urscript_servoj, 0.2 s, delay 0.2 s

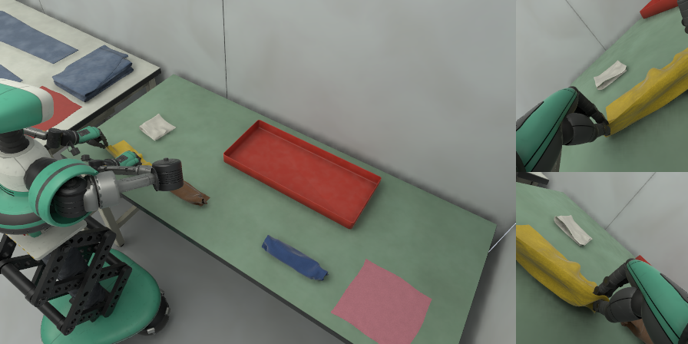R joints 83 26 -116 128 6 -96 112, 389 -9 40, 34 -2 -94, 94 4 34, 0, tips 14 39 125, 25 49 125, 7 51 127, -10 43 56, -22 42 51. L joints 16 78 -53 141 -11 -53 82, 396 195 40, 34 -4 -94, -93 16 -34, 0, tips 15 -44 125, 16 -56 127, 6 -45 63, -10 -43 56, -22 -42 51. Torso joints 253. Base. Camera -218 -1026 1274, 55 36 -76, 58 -82 3
servoj([1.4455, 0.4579, -2.0313, 2.2422, 0.1031, -1.6799, 1.9512]) # right
rq_move(255) # right
set_thumb([0.014, 0.039, 0.125]) # right
set_index([0.025, 0.049, 0.125]) # right
set_middle([0.007, 0.051, 0.127]) # right
set_ring([-0.010, 0.043, 0.056]) # right
set_little([-0.022, 0.042, 0.051]) # right
servoj([0.2854, 1.3588, -0.9163, 2.4564, -0.1968, -0.9177, 1.4368]) # left
rq_move(255) # left
set_thumb([0.015, -0.044, 0.125]) # left
set_index([0.016, -0.056, 0.127]) # left
set_middle([0.006, -0.045, 0.063]) # left
set_ring([-0.010, -0.043, 0.056]) # left
set_little([-0.022, -0.042, 0.051]) # left
set_torso([0.253])
set_base([0.000, 0.000, 0.0000])

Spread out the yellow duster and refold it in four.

servoj([1.4073, 0.4312, -2.0627, 2.2210, 0.0507, -1.7111, 1.9741]) # right
set_thumb([0.021, 0.080, 0.103]) # right
set_index([0.017, 0.029, 0.115]) # right
set_middle([0.004, 0.031, 0.114]) # right
servoj([0.2344, 1.3521, -0.9383, 2.4399, -0.3105, -0.9110, 1.4950]) # left
set_thumb([0.021, -0.086, 0.102]) # left
set_index([0.025, -0.014, 0.102]) # left
set_ring([-0.010, -0.043, 0.055]) # left
set_little([-0.021, -0.041, 0.051]) # left
set_base([0.000, 0.000, 0.0002])
